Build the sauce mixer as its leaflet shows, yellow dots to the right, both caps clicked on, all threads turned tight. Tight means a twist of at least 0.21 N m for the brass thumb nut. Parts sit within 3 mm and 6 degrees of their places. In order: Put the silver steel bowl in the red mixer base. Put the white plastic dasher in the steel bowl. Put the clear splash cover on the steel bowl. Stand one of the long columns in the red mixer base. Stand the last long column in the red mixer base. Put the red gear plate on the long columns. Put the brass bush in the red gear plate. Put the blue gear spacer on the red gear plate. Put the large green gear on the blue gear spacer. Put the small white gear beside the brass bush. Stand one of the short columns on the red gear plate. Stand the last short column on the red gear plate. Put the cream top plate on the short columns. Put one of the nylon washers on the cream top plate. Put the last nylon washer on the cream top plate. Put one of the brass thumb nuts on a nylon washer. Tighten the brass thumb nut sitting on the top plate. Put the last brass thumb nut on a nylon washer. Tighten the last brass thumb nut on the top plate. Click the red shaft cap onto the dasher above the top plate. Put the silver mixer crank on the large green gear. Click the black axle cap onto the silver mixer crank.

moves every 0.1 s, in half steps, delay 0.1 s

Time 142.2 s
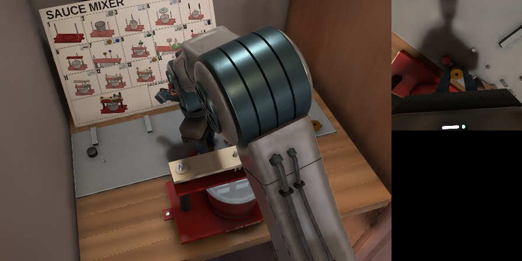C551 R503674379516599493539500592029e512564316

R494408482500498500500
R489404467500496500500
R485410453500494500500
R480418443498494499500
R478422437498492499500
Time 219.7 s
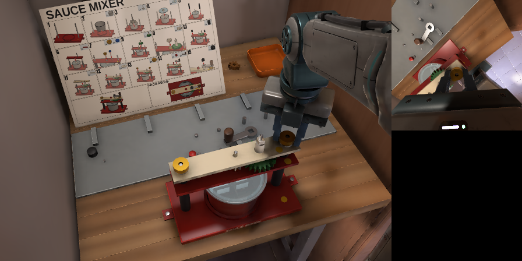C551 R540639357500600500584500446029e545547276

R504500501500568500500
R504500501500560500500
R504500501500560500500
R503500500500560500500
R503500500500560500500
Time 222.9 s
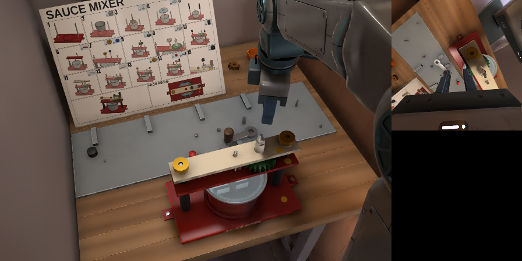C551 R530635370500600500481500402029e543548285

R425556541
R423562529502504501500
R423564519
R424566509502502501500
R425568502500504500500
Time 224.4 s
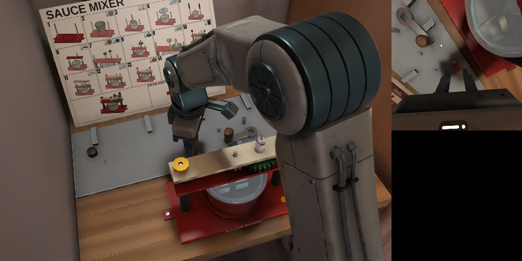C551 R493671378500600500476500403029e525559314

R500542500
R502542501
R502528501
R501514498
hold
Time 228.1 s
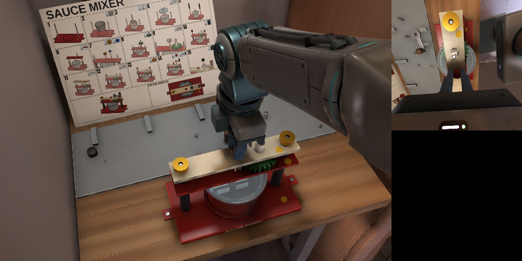C551 R515639350500600500526500404017e544547274

R500512500
hold
hold
hold
R500502500
R500498500
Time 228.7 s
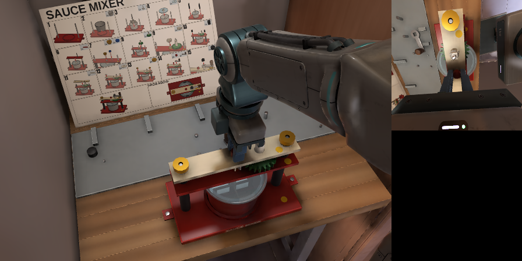C551 R515640350499600500526500404017e544547274

hold
hold
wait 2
R500500500500500500510
R500500500500500500509
hold
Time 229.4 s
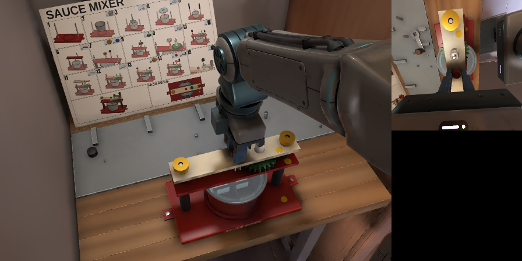C551 R515640350500600500526500404027e544547274

hold
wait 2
R502474501
R503454508500498500500
R509464536500494500500
R514490567500492500504
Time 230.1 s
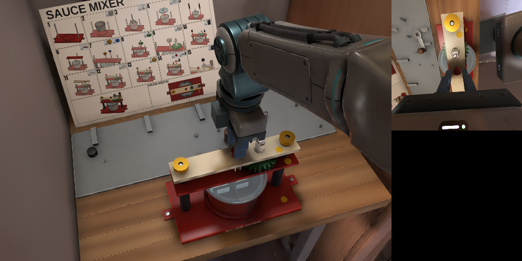C551 R515635350499600500527500404026e545547273

R517528582500490500500
R518556581500490500500
R516572577500490500500
R514578573501492498500
R515582568503492500500
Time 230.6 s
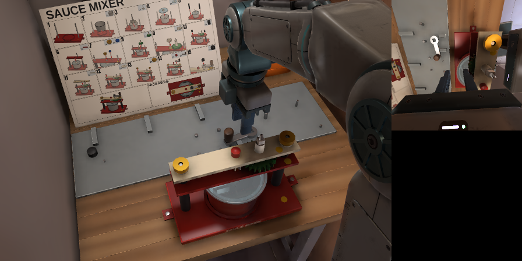C551 R520645372500600499536499407030e538551297

R515582565502492501500e491530587
R514584564500492500500e496534585
R513582559500492500500
R509568542502494501500
R506548526503496500500
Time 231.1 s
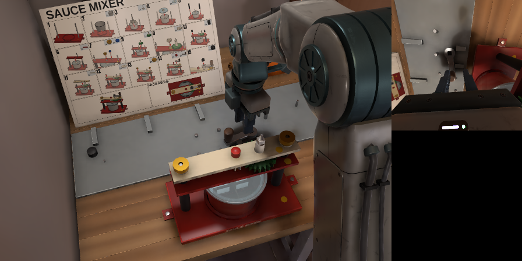C551 R524665388500600499542499409030e536558316

R502526513
hold
hold
hold
R500518500500502500500
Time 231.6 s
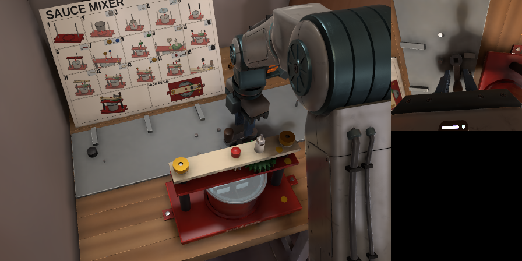C551 R524672391500600500544500410030e536561321

R500536500500504500500
R500536500
R498524499
R498512499
hold
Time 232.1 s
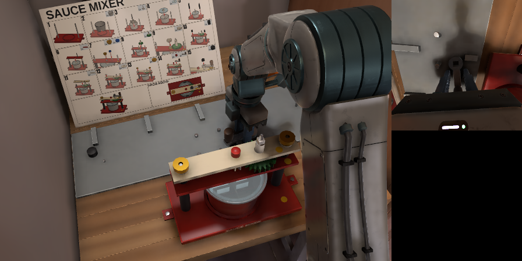C551 R524678391500600500542500409030e535564324

hold
R502498501500500500470
hold
R500500500
hold
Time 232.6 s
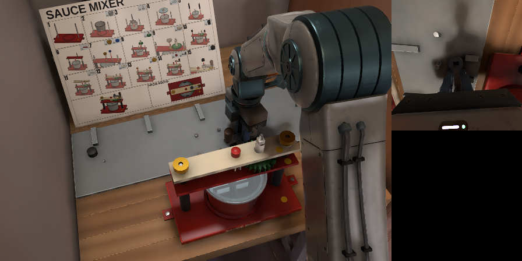C551 R524679391500600500542500409017e535564325

hold
hold
R500476497500496500500
R501448496500490500500
R505426485500466500500
R508420475500442500500
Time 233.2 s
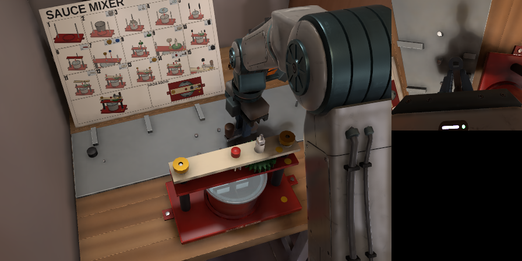C551 R525669390500600500553500415017e536560319

R507422470500432500500
R507426470500432500500
R507432470498430499500
R507434470498430499500
R507436470498430499500
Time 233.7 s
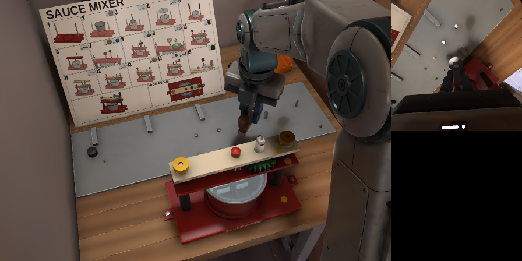C551 R527650382500600501594500465017e541553304

R506438471500430500500
R506442471499430502500
R507442470498430499500
R507444470498430499500
R507446470500430500500
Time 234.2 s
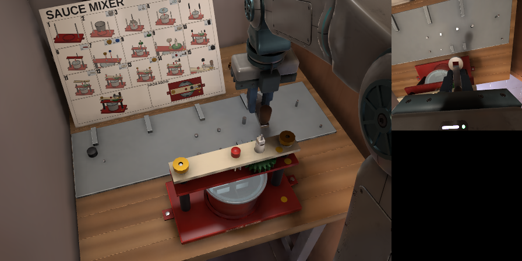C551 R528634374500600500596500530017e543549291

R507448470500430500500
R507450470498430499500
R506454471498430499500
R506456471500430500500
R507460470500430500500
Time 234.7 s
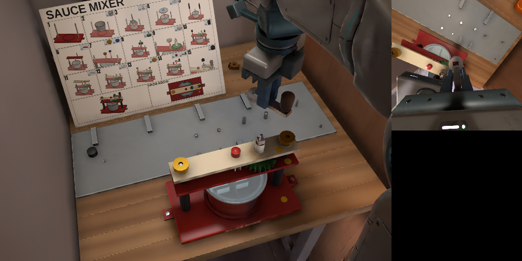C551 R530621365500600500557500582017e543547280

R507464470498428499500
R507472470498428499500
R506482471500430500500
R507502470500432500500
R506522474498436499500
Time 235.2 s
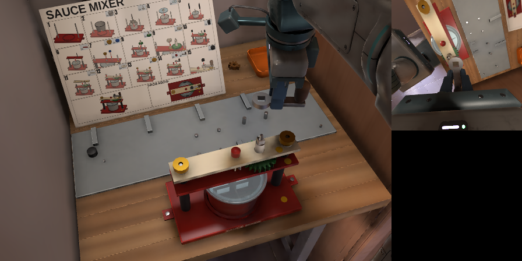C551 R532615357500600500495500600017e544547270

R504538483498456499500
R502542491500478500500
R501528496
hold
hold
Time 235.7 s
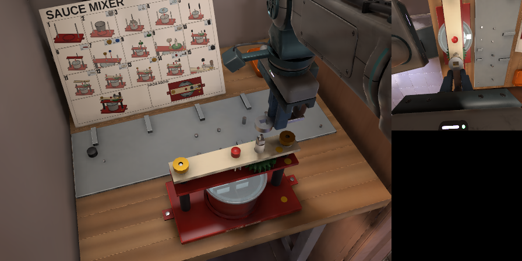C551 R532623354500600500473500596017e544547269

hold
R502514501
R500530503
R500536503
R500532500
R501524498
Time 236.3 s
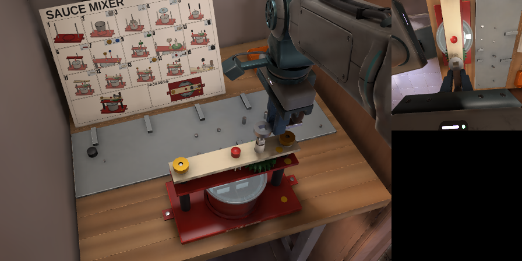C551 R533629355500600500474500596017e544547271

R500516500
R500512500
R500512500
R500512500
R500512500
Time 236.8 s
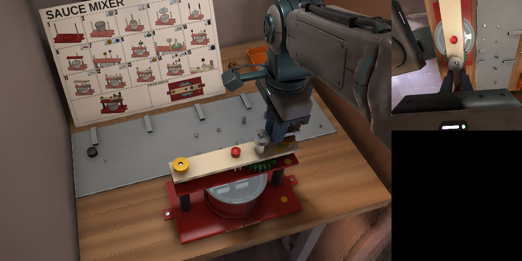C551 R533633355500600500474500596017e544547272

R500508500
hold
hold
R500502500500498500510
R500502500500498500509
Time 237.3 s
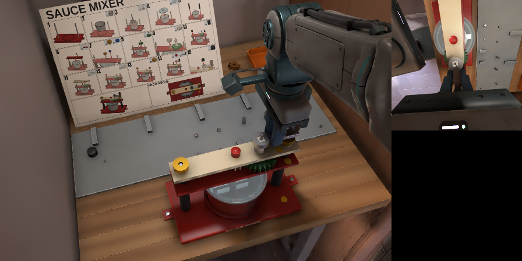C551 R533635355500600500473500596018e544547273

hold
hold
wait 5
R500472500
R494448500500504500500
R464452509500518500500
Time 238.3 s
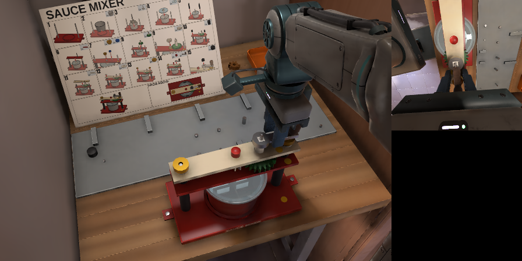C551 R532631355500600500473500596026e544547271

R428474517500532500500
R404504526500540500500
R396524527500544500509
R396536527500546500500
R397542525502546501500
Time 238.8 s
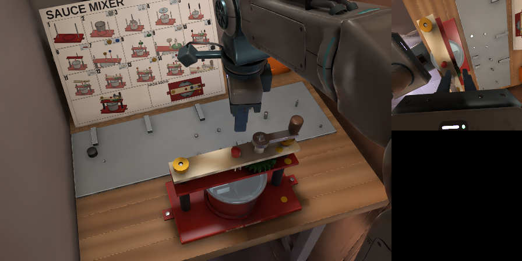C551 R514629360501600500502500600026e542547280

R397544525502546501500
R397544525500546503500
R397546525499546502500e467524579
R398548524502546501500
R401548526502546501500
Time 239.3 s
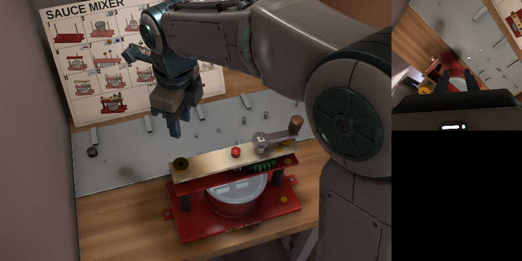C551 R483642368501600500547500588035e532554304

R400548525502544501500
R400550525500544500500
R401552524500544500500
R403552525502544501500
R403552525502544501500
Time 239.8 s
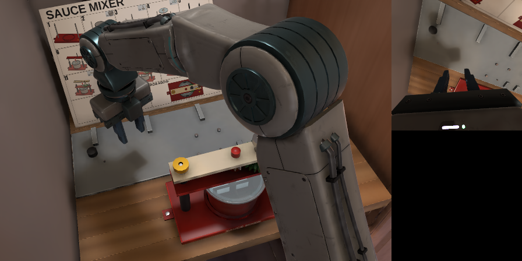C551 R456655374501600499579499561035e513566320

R404554526502544501500
R410554526502542501500
R429546518502532501500
R451534514502522501500
R477518509502512501500
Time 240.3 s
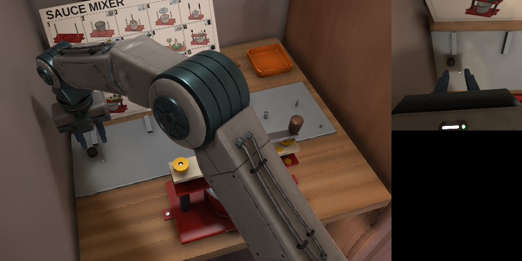C551 R433669380501600500595499530035e495583327

hold
hold
hold
hold
hold
R500522500
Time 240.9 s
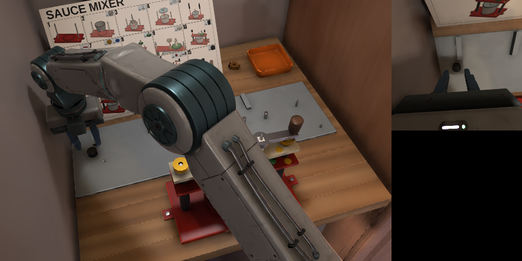C551 R431670381500600500596499527035e495583328

R499544502
R499544502
R500530500
R501514498
hold
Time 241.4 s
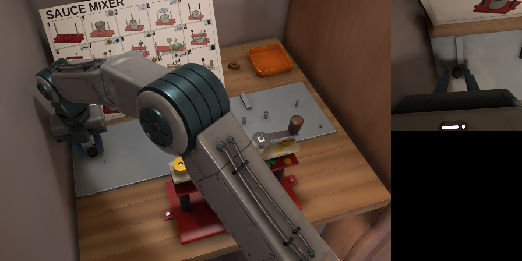C551 R431678381501600500596499527035e493586329

hold
R500500500500500500465
hold
hold
hold
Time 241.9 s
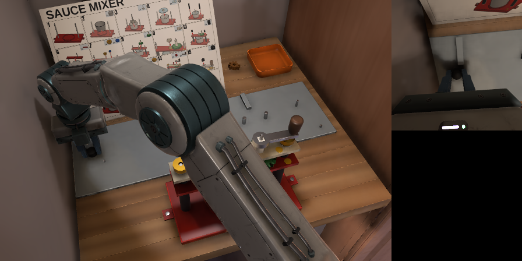C551 R431679381501600500596499527023e493587329

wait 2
R507476498
R517452496
R544440488
R572442480
R589442476
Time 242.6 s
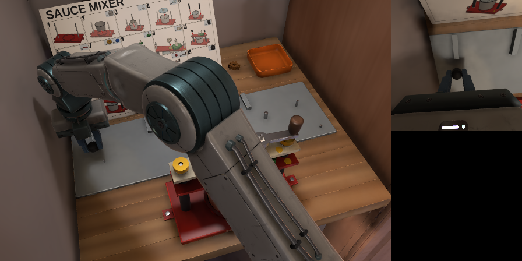C551 R437670379500600501596500527023e501576325

R591444473
R591446473
R590448474
R592448476
R593448474
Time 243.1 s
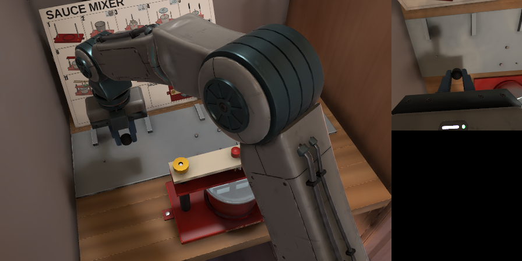C551 R462655372500600501596500527023e519560312

R593448474
R593448474
R593448474
R593450474
R593450474
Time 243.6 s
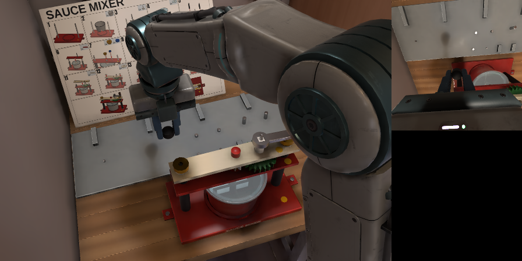C551 R484642365500600500596500527023e531552298

R593450474
R594452473
R593452474
R593454474
R590458474
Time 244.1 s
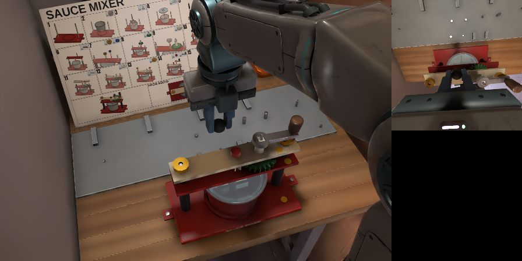C551 R512628357500600500596500527023e543547276

R574470481498500499500
R553482487
R526492494
hold
hold
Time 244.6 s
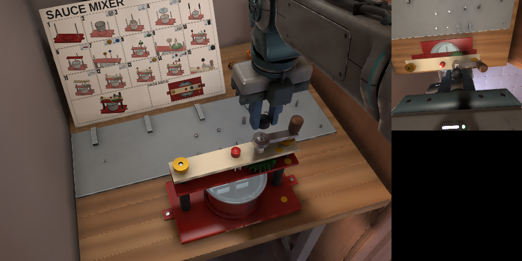C551 R527622353500600500596500527023e546547269

hold
hold
R500516500
R502530501
R502532501
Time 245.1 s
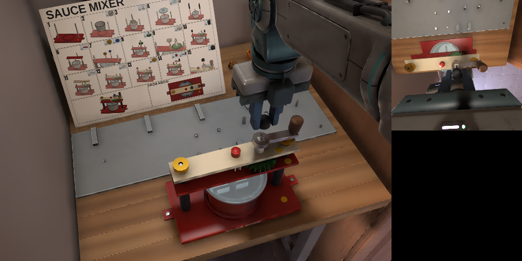C551 R527624353500600500596500527023e545547270

R500526500
R500522500
R500518500
R500516500
R501516498
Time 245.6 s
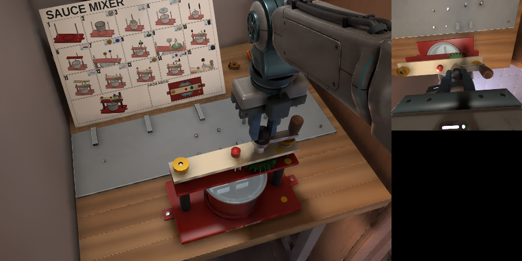C551 R527631353500600500596500527023e545547271

R500514500
R500510500
hold
hold
hold
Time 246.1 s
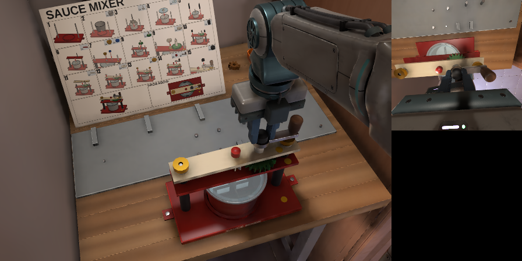C551 R527632353500600500596500527023e545547272

R501502498
R501498498
hold
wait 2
R501498498500500500510
R501498498500500500509
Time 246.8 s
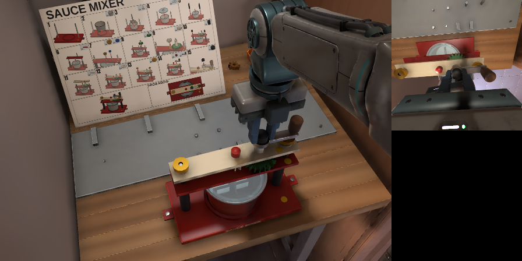C551 R527632353500600500596500527025e545547271

R500500500
hold
hold
hold
R500478500
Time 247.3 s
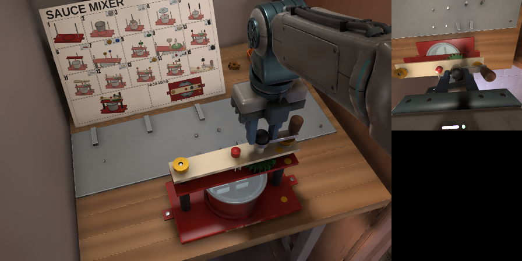C551 R527632353500600500596500527032e545547271

R501456498500500500528
R504436493
R505426485
R508426472
R511434462
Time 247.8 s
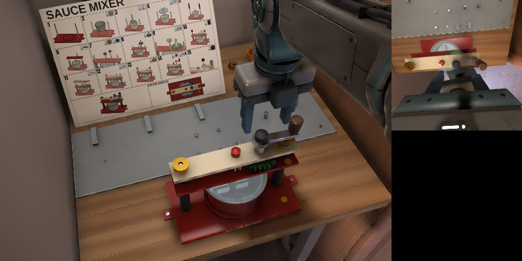C551 R527618351500600500596500527060e547547264

R511448462
R509464471
R505482485
R501494496
hold
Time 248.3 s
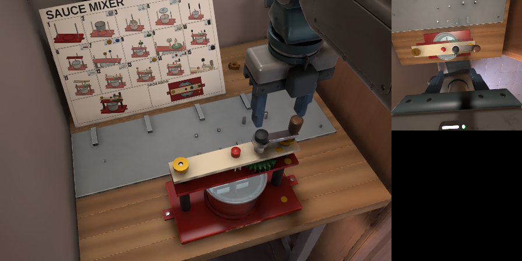C551 R529607343500600500596500527060e548548257

hold
hold
hold
hold
hold
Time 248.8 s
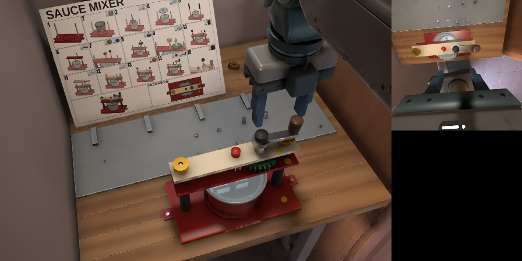C551 R529607343500600500596500527060e548548258

hold
hold
hold
hold
hold
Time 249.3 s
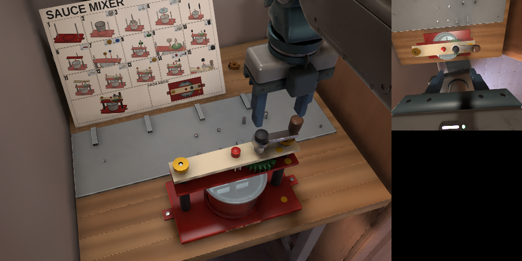C551 R529607343500600500596500527060e548548258

done
